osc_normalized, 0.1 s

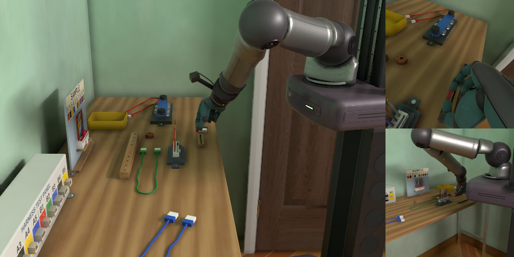R 373 -225 62, 38 -7 -92, -18 -98 0, 9, tips 18 30 107, 18 62 109, 6 44 63, -10 42 56, -22 41 52. Base. Camera 689 1033 548, -22 -91 -35, -97 23 1

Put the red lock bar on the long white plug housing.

[0.085, 0.102, -0.009, -0.002, -0.009, 0.000, 1.00, 0.000, 0.000, 0.000, 0.000, 0.000, 0.000, 0.000, 0.000, 0.000, 0.000, 0.000, 0.000, 0.000, 0.000, 0.000, 0.000, 0.000, 0.000]
